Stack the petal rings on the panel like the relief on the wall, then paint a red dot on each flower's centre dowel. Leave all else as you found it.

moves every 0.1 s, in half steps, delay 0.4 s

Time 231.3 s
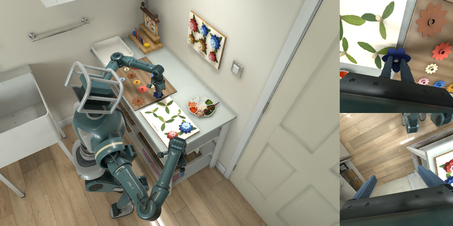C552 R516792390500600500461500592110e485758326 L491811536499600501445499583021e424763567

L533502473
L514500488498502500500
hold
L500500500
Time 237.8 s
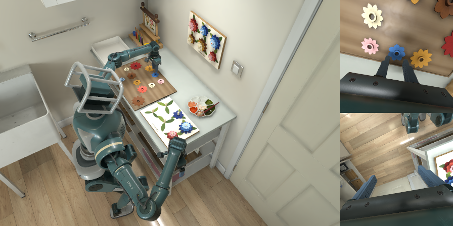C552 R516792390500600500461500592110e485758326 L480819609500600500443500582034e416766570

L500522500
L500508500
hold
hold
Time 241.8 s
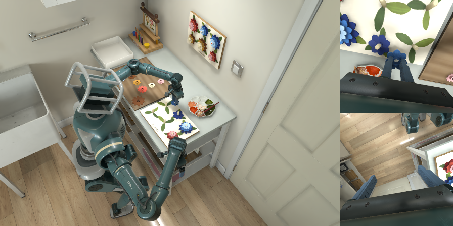C552 R516792390500600500461500592110e485758326 L519811517499600501445499583020e452762549

L505500491
L510504477500496500500
L516508464500494500500
L519514458498492500500
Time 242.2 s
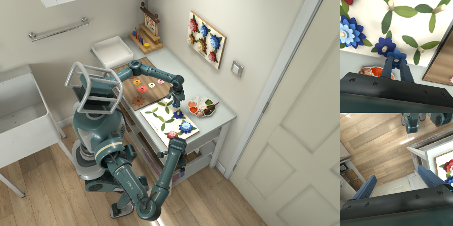C552 R516792390500600500461500592110e485758326 L520812515500600500445500583020e453762548

L513522466
L507528483
L503526494500498500500
L500524498
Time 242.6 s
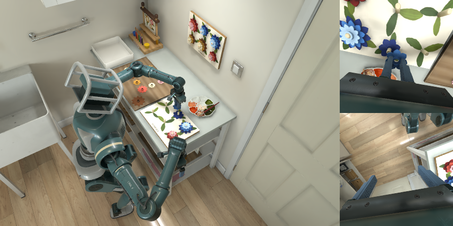C552 R516792390500600500461500592110e485758326 L522813510500600500442500581020e457763543

L500526500
L500528502
L500524500
L500518500
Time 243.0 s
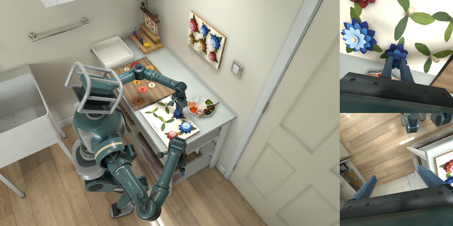C552 R516792390500600500461500592110e485758326 L524818506500600500440500580020e458765542

L500510500
L500504500
hold
hold
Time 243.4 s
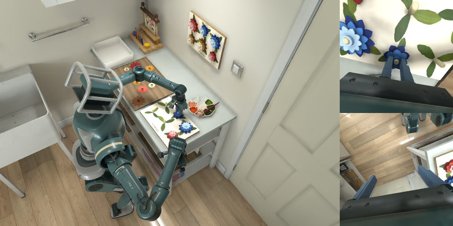C552 R516792390500600500461500592110e485758326 L524823506500600500440500580020e458768541

L500500500500500500514
hold
hold
hold
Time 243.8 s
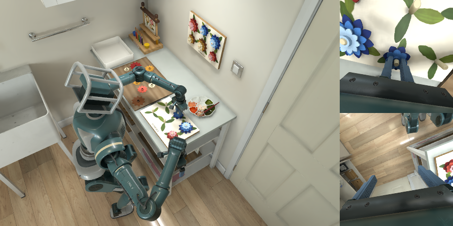C552 R516792390500600500461500592110e485758326 L524825506500600500440500580020e458769541

L498500500
L498488500
L500470502
L497448504e497468506
